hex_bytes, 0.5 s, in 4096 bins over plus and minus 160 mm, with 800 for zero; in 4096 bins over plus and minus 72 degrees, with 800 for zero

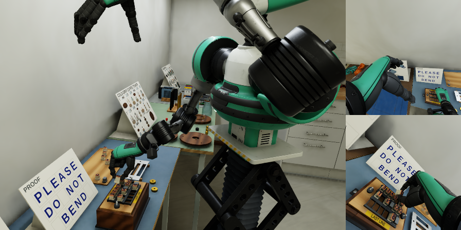R -156 473 764, -22 97 8, -98 -22 2, 4, tips 15 33 124, 16 58 125, 7 45 63, -10 42 56, -22 41 51. L -134 16 582, -12 94 33, 94 0 34, 96, tips 15 12 123, 21 -106 124, 4 -106 125, -13 -107 122, -28 -104 102. Base. Camera 611, 2 31 95, 100 -6 0

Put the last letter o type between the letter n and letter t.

9316EA83680B7E18F9FFF800800800800800800800800800800800800800800800800800800800800800000800800800800800800800800800800800800800800800800800800
